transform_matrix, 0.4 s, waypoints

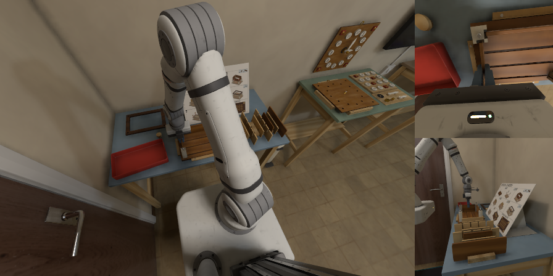R 457 150 68, 0 0 -100, 0 -100 0, 4. Base. Camera -7 132 738, 54 -15 -83, -26 -97 0
matrix: 1.000 -0.003 -0.005 0.457 -0.003 -1.000 -0.003 0.150 -0.005 0.003 -1.000 0.068; gripper: 0.004
base: 0.000 0.000 0.000

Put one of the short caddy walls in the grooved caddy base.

matrix: 1.000 -0.003 -0.006 0.456 -0.003 -1.000 -0.003 0.151 -0.006 0.003 -1.000 0.064; gripper: 0.000
